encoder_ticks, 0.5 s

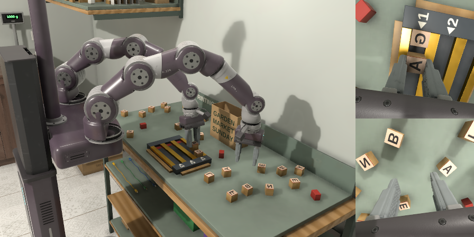R joints 26 50 11 72 0 48 -60, 510 -410 913, -1 0 -100, -56 83 1, 52. L joints -38 49 21 65 13 39 118, 452 -155 881, 0 -17 -99, -100 1 0, 29. Torso joints 719. Base. Camera -264 -1144 1526, 50 77 -40, 84 -53 2
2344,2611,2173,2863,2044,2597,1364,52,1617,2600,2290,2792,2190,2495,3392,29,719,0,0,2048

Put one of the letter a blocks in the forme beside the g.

2344,2611,2173,2863,2044,2597,1364,52,1610,2631,2287,2768,2203,2492,3389,0,719,0,0,2048
